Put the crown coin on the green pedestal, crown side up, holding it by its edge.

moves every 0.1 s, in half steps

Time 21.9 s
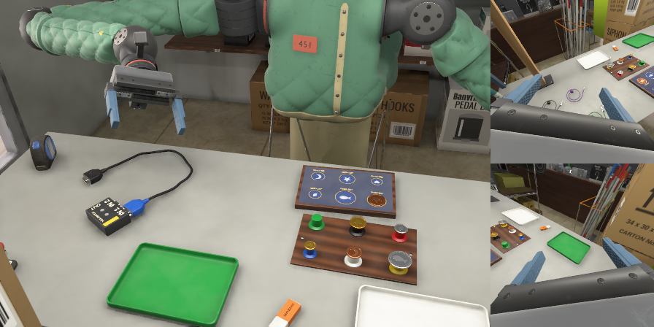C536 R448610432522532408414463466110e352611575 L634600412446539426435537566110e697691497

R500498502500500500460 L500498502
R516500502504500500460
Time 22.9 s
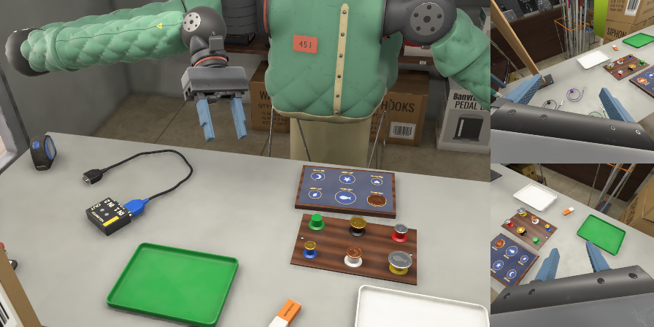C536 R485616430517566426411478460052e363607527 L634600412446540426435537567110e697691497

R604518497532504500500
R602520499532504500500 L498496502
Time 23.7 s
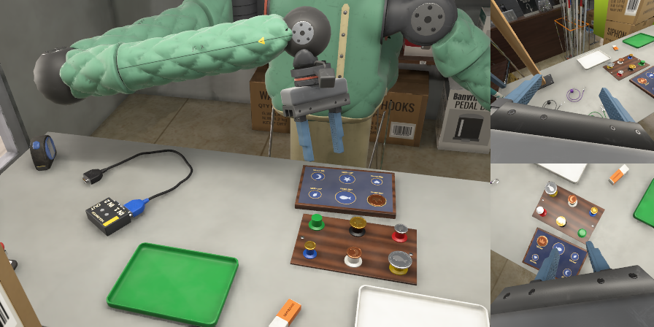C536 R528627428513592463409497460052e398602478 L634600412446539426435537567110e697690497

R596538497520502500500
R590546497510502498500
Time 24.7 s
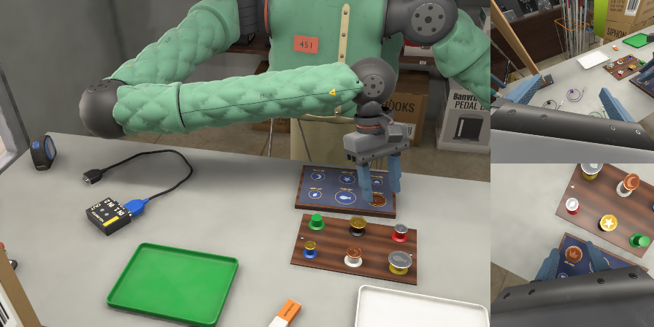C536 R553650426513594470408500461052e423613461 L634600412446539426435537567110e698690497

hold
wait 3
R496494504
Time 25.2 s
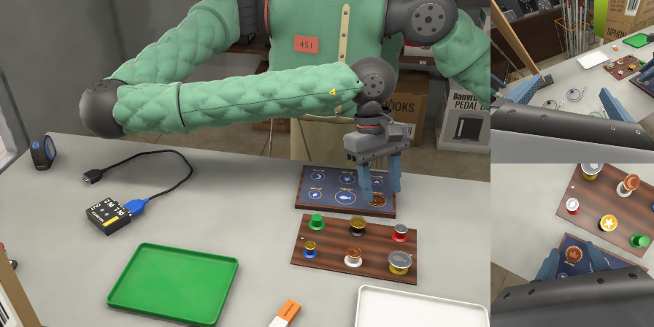C536 R553650426513594470408500461052e423613461 L634600412446539426435537567110e698690497

hold
L500496504
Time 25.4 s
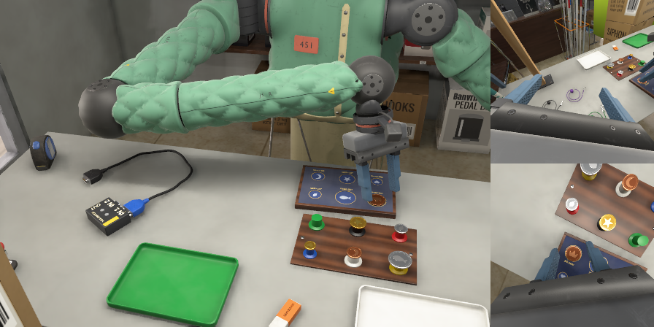C536 R553649426513594470408500461052e423613461 L634600412446539426435537567110e698690497

hold
hold
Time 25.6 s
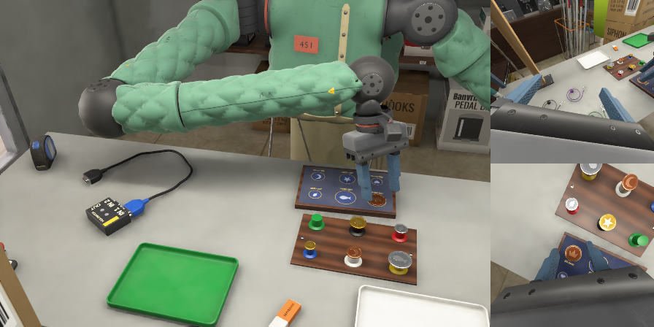C536 R553649426513594470408500461052e423613461 L634600412446539426435537567110e698690497

R500498502500500500494 L498496502
R500502504
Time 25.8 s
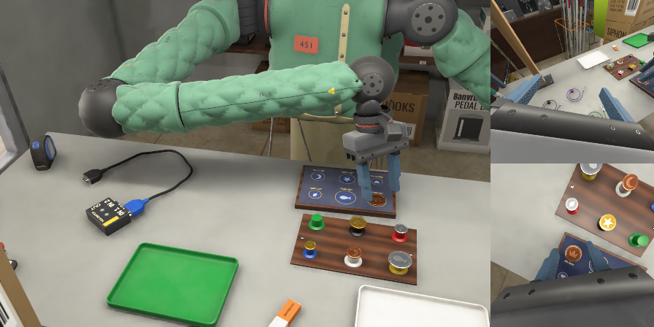C536 R553649426513594470408500461046e423613461 L634600412446539426435537567110e698690497

R500506506
R498508506
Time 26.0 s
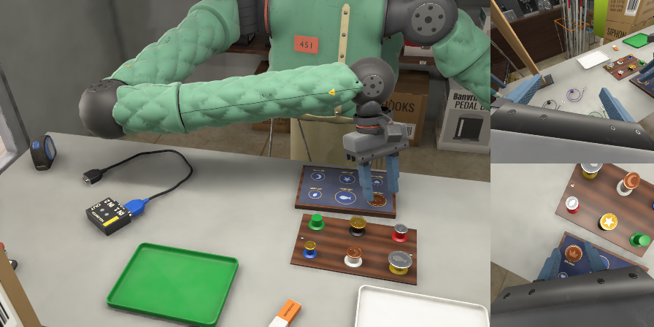C536 R553650426513594470408500461046e423613461 L634600412446539426435537567110e698690497

R498508506
R500508504
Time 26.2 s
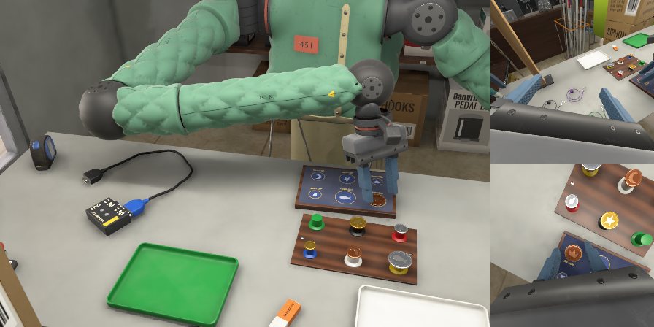C536 R553651427513594470408500461046e422614462 L634600412446539426435537567110e698690497

R500508504
R500510506
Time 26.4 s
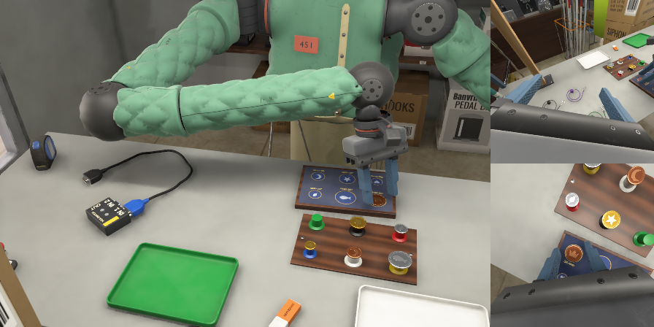C536 R553653427513594470408500461046e423615461 L634600412446539426435537567110e698690497

R498510506
R498506504
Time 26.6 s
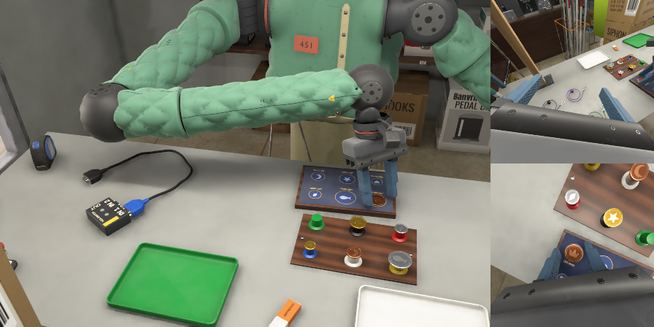C536 R553654427513594470408500461046e422615462 L634600412446539426435537567110e698690497

R498502504
R500502504
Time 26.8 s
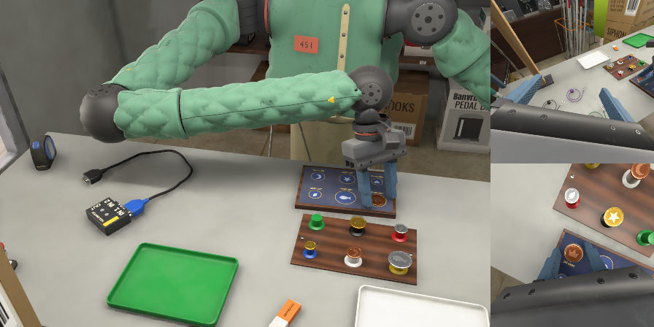C536 R553655428513594470408500461046e422616462 L634600412446539426435537567110e698690497

hold
R498498502
hold
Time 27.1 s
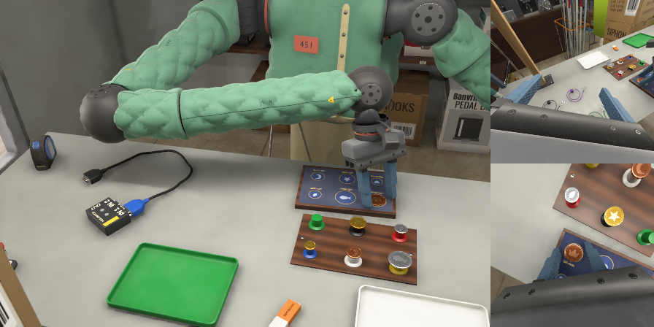C536 R553655428513594470408500461046e422616462 L634600412446539426435537567110e698690497

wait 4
R500498502500500500460
R500498500500500500460
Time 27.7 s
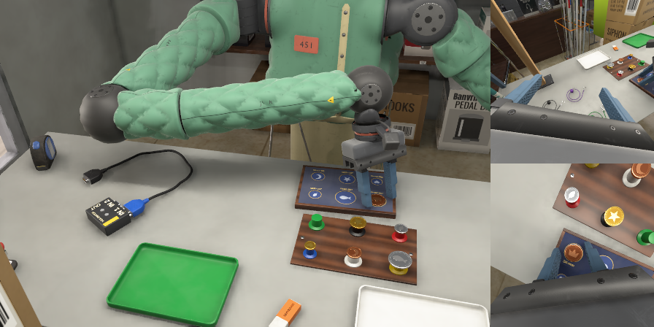C536 R553655428513594470408500461045e422616462 L634600412446539426435537567110e698690497

R500498500498500500460
R498498502498500500490
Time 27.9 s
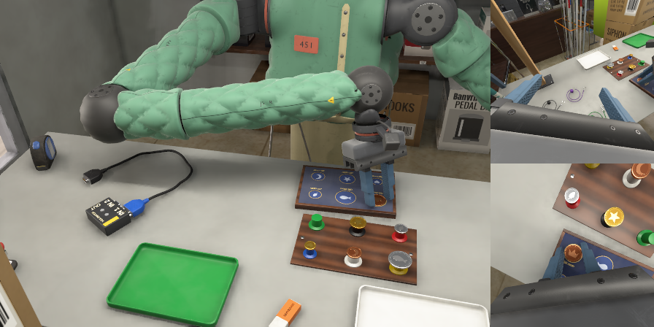C536 R553655427513594469408500461033e422616462 L634600412446539426435537567110e698690497

R498498502500500500490
R500498502500500500490
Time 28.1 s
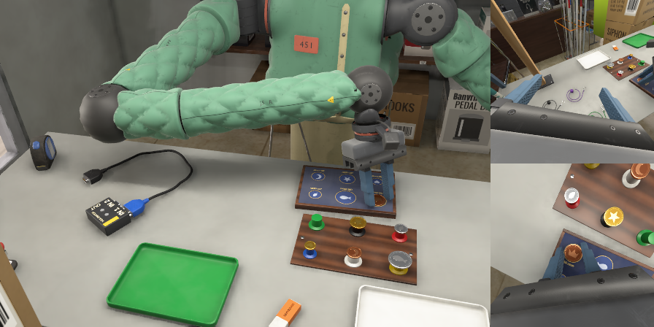C536 R553655427513594469408500461033e422616462 L634600412446539426435537567110e698690497

R500498502
hold
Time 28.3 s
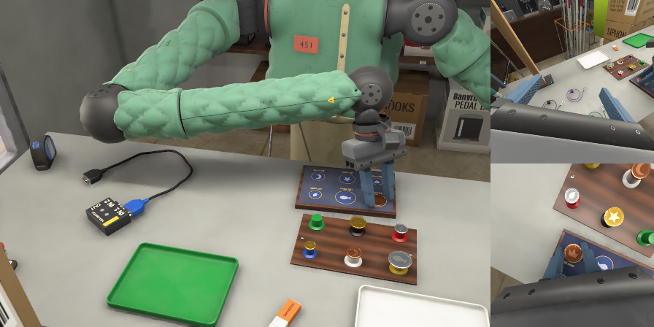C536 R553655427513594469408500461033e422616462 L634600412446539426435537567110e698690497

hold
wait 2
R498490502
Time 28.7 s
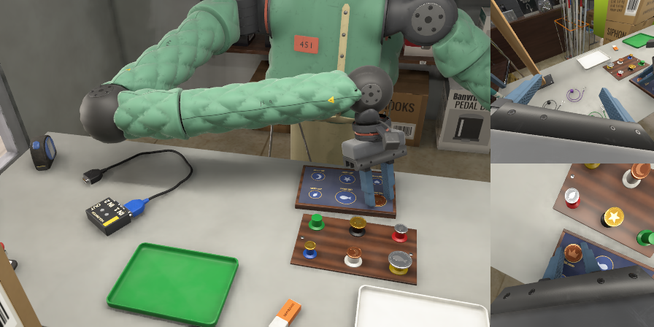C536 R553655427513594469408500461033e422616462 L634600412446539426435537567110e698690497

R496478502500502500500
R486458500500506500500
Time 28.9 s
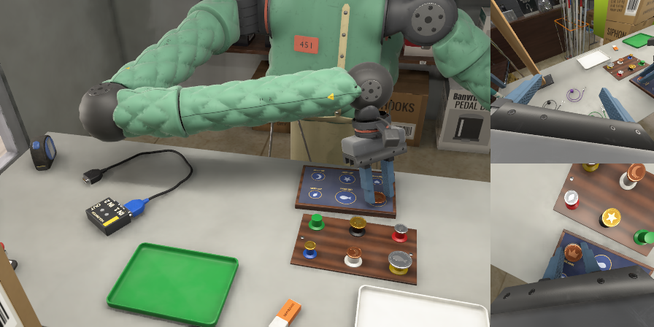C536 R553652427513594469408500462033e422615462 L634600412446539426435537567110e698690497

R472446496500508500500
R442442489500510498500
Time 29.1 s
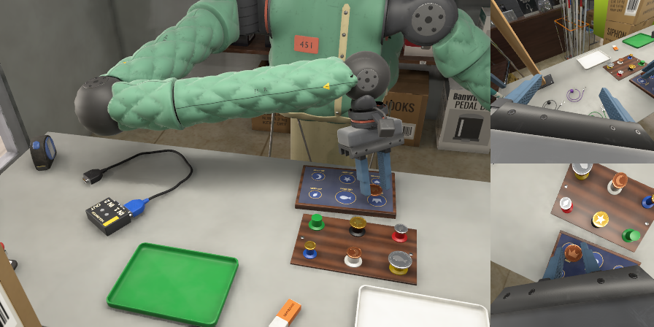C536 R549646426512594469407500464033e421612462 L634600412446539426435537567110e698690497

R416450483500514498500
R396468479500514500500
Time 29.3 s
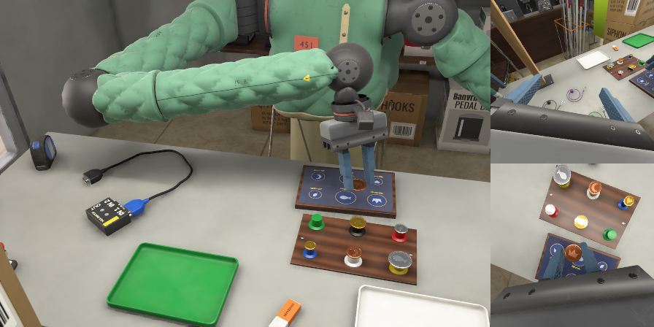C536 R539641424511594468405501470033e414609467 L634600412446539426435537567110e698690497

R396490479500514500500
R408512481500512500500
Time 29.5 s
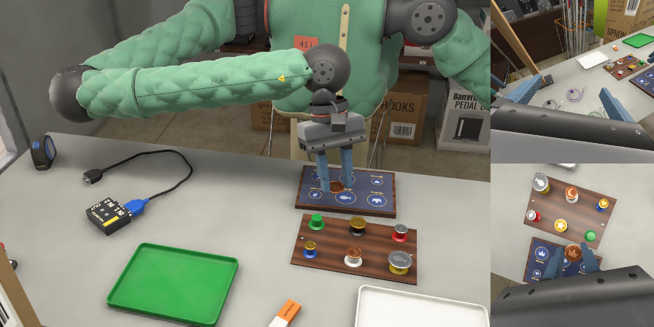C536 R528642422509594468403501474033e406609472 L634600412446539426435537567110e698690497

R426526485500510500500
R452530492500508502500
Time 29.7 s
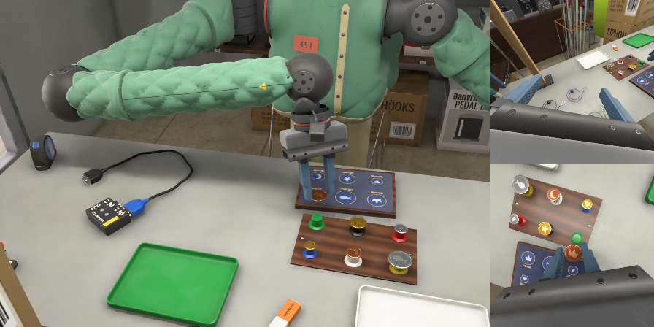C536 R522645420508594468403501477033e400611477 L634600412446539426435537567110e698690497

R478526498500506502500
R492516502
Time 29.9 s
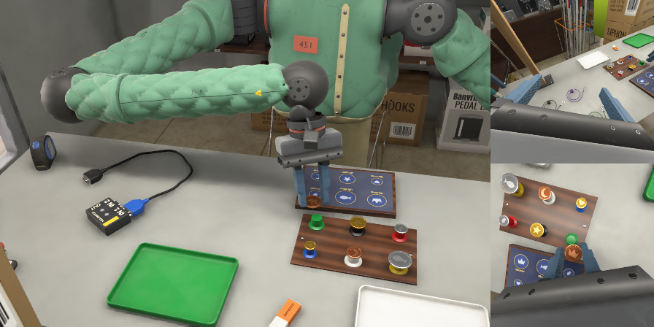C536 R520648420507594468402500479033e399613478 L634600412446539426435537567110e698690497

hold
hold
hold
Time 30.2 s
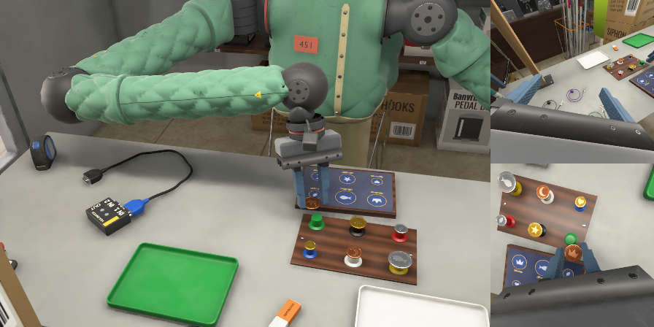C536 R520648420507594468402500479033e398613478 L634600412446539426435537567110e697690497

hold
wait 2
R502496500
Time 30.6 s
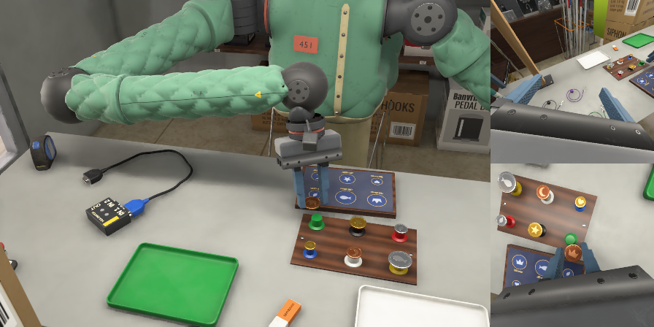C536 R520648420507594468402500479033e398613478 L634600412446539426435537567110e697690497

hold
R500498502
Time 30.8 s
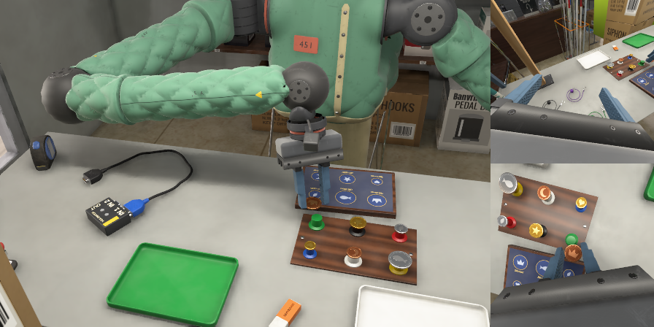C536 R520648420507594468402500479033e399613478 L634600412446539426435537567110e697690497

hold
hold
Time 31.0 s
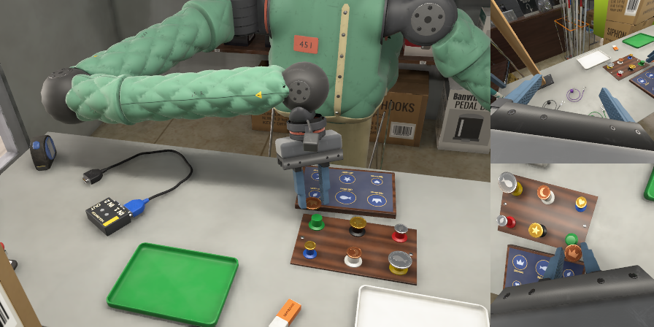C536 R520648420507594468402500479033e398613478 L634600412446539426435537567110e697690497

R500498498
R502498492
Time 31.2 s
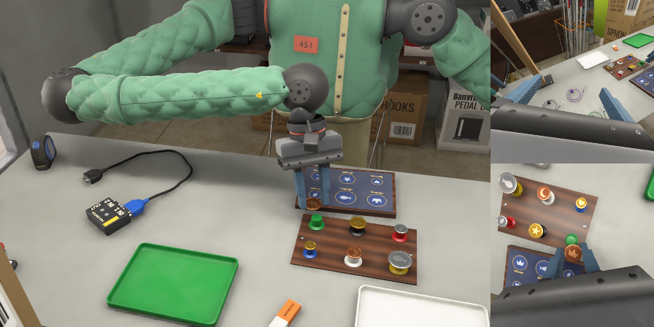C536 R520648419507594468402500479033e399613478 L634600412446539426435537567110e697690497

R502498490500502500500
R502498490
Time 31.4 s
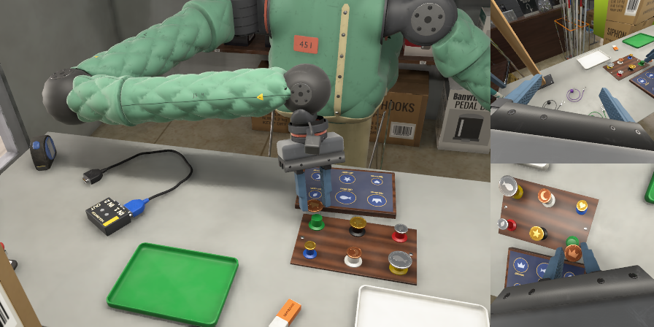C536 R521648418507594468402500480033e399613477 L634600412446539426435537567110e697690497

R500500492
R500500492
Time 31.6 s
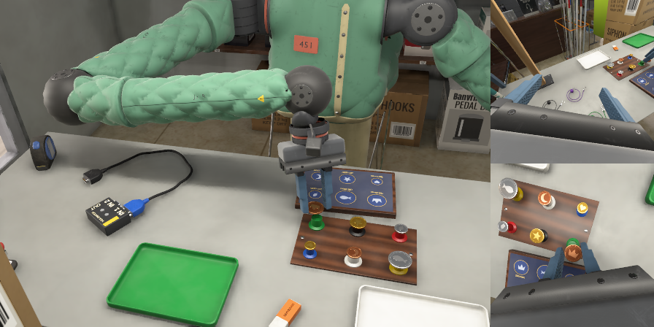C536 R521649417507594468402500480033e400613477 L634600412446539426435537567110e697690497

R500500492
R502502490
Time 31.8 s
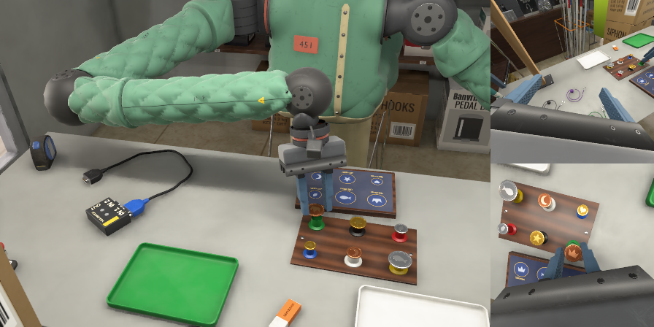C536 R521649416507594468402500480033e400614477 L634600412446539426435537567110e698690497

R502504492
R500504494
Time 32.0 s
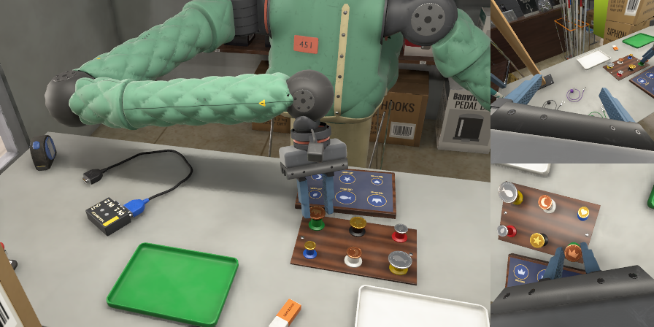C536 R521650415507594468402500480033e401614476 L634600412446539426435537567110e698690497

R500506496
R500506498
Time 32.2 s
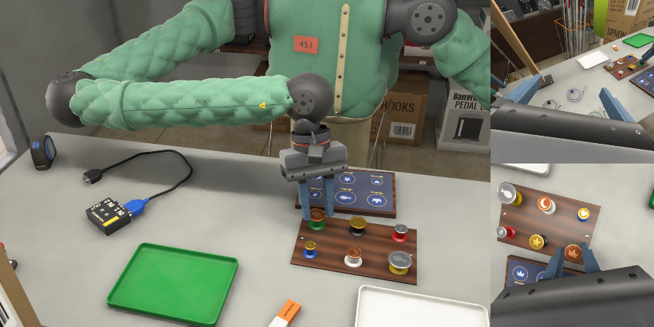C536 R521651414507594468402500480033e401614476 L634600412446539426435537567110e698690497

R500504500
hold
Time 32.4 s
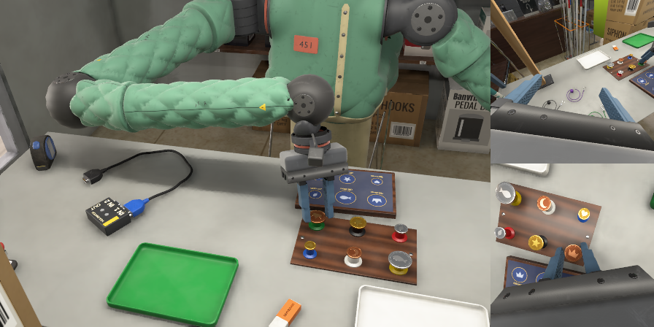C536 R522651414507594468402500480033e401615476 L634600412446539426435537567110e698690497

R498500502
R498502502
R498498502
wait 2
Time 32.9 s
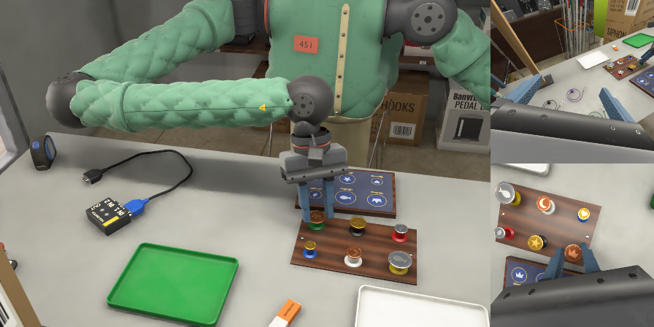C536 R521651414507594468402500480033e401615476 L634600412446539426435537567110e697690497

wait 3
R500498502500500500517
hold
hold
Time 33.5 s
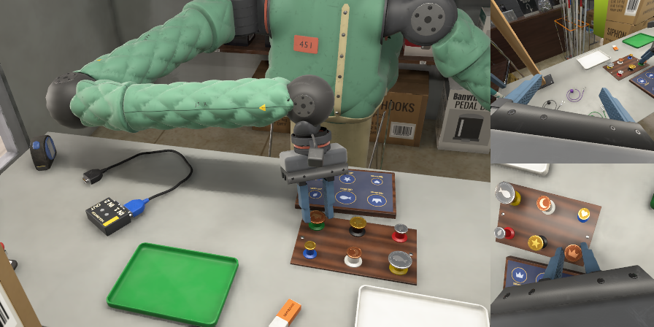C536 R521652414507594468402500480041e401615476 L634600412446539426435537567110e697690497

hold
hold
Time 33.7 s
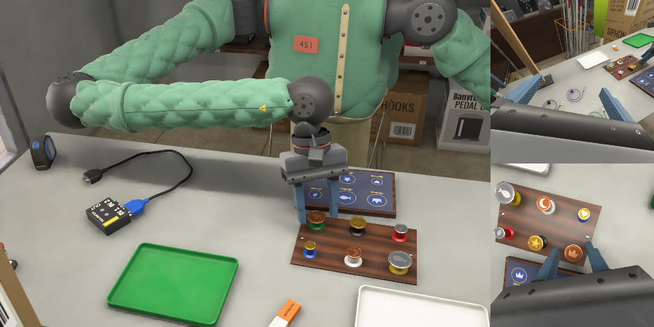C536 R521652414507594468402500480050e401615476 L634600412446539426435537567110e698690497

R498490504
R498480506498500500514
